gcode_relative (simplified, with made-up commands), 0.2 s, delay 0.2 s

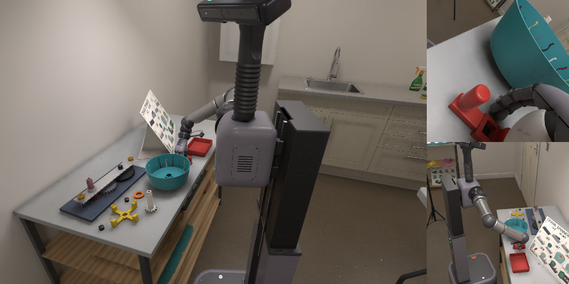R 290 -416 13, -1 -2 -100, 34 94 -2, 46, tips 13 10 104, 20 69 106, 6 68 105, -9 35 52. Base. Camera 136 623 688, 0 -88 -47, -100 -1 3

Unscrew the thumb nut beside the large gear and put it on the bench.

G91 G1 X0.5 Y0.4 Z7.9 A0.0 B0.0 C-1.0 S46.4
